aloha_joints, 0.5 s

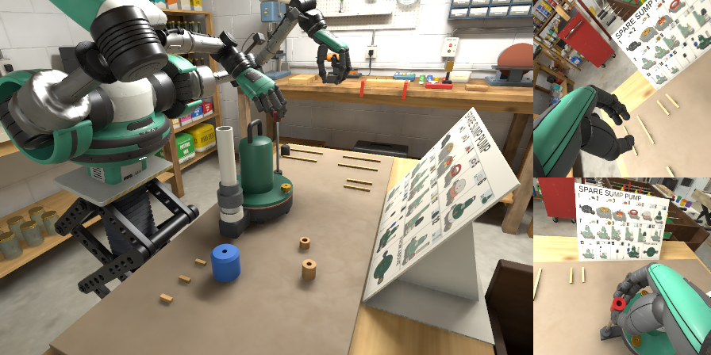R joints 129 -4 -91 96 75 -95 138, 435 180 1051, 23 33 -92, 86 -52 3, 14, tips 15 32 124, 24 62 125, 6 61 125, -10 43 56, -22 42 51. L joints 104 67 -56 97 81 -92 21, 542 342 1124, 0 0 -100, -99 10 0, 23, tips 15 -28 124, 23 -66 125, 6 -66 125, -10 -40 66, -22 -40 59. Torso joints 190. Base. Camera 757 -577 1254, -38 81 -43, 91 42 -3
[1.810, 1.174, -0.982, 1.687, 1.412, -1.601, 0.359, 0.24, 0.015, -0.028, 0.124, 0.023, -0.066, 0.125, 0.006, -0.066, 0.125, -0.010, -0.040, 0.066, -0.022, -0.040, 0.059, 2.256, -0.075, -1.580, 1.681, 1.303, -1.663, 2.409, 0.15, 0.015, 0.032, 0.124, 0.024, 0.062, 0.125, 0.006, 0.061, 0.125, -0.010, 0.043, 0.056, -0.022, 0.042, 0.051, 0.190, 0.000, 0.000, 0.000]

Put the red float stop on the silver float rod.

[1.806, 1.175, -0.983, 1.688, 1.411, -1.598, 0.359, 0.23, 0.015, -0.028, 0.124, 0.023, -0.065, 0.125, 0.006, -0.066, 0.125, -0.010, -0.040, 0.065, -0.022, -0.040, 0.059, 2.146, -0.085, -1.647, 1.735, 1.195, -1.644, 2.488, 0.00, 0.015, 0.044, 0.121, 0.022, 0.056, 0.123, 0.006, 0.054, 0.122, -0.010, 0.043, 0.056, -0.022, 0.042, 0.051, 0.191, 0.000, 0.000, 0.001]
